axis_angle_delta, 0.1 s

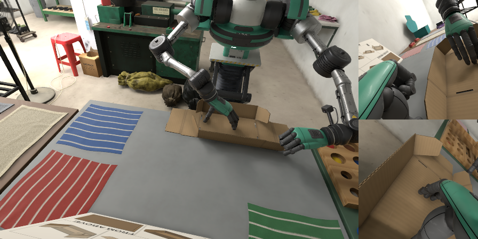R 499 -52 816, 1 1 -100, -4 100 1, 96, tips 15 -12 123, 21 104 125, 4 106 125, -12 107 121, -28 104 102. L 625 150 855, -4 -54 -84, -30 81 -50, 16, tips -3 -10 121, 20 -42 64, 5 -40 64, -9 -38 59, -21 -38 54. Base. Camera 1157 -123 1357, -75 -12 -65, -19 98 5

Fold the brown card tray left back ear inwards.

right position: -0.1 -0.3 -0.6; rotation: -0.96 0.29 -0.02 1.5; thumb: 0.0 0.0 0.0; index: 0.0 0.1 -0.1; middle: 0.0 -0.5 0.1; ring: 0.0 0.0 0.0; little: 0.0 0.0 0.0
left position: -1.0 -1.2 -0.2; rotation: -0.23 -0.22 0.95 1.8; gripper: 1.6; thumb: 0.1 0.0 0.0; index: 0.0 0.0 0.0; middle: 0.0 0.0 0.0; ring: 0.0 0.0 0.0; little: 0.0 0.0 0.0
